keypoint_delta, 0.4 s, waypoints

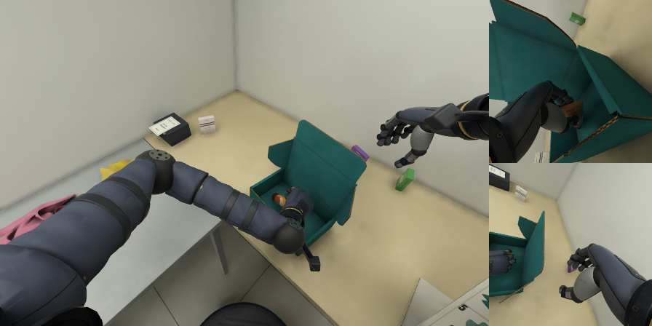R 321 317 309, 0 100 5, -11 -5 99, 47, tips 15 16 124, 21 78 125, 4 78 125, -13 78 121, -27 80 109. L 147 577 320, -18 83 53, -80 19 -58, 12, tips 15 -32 124, 21 -59 125, 4 -60 125, -12 -54 122, -28 -56 110. Base. Head 6 49. Camera 644, 0 75 66, 100 0 0

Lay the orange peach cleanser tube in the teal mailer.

R500500500499500505500500496t500500500m500499501r500500500l500500500 L512523491509497506490502492t501489497i499506498m500504499r500499500l500500500 B500500500 E499499
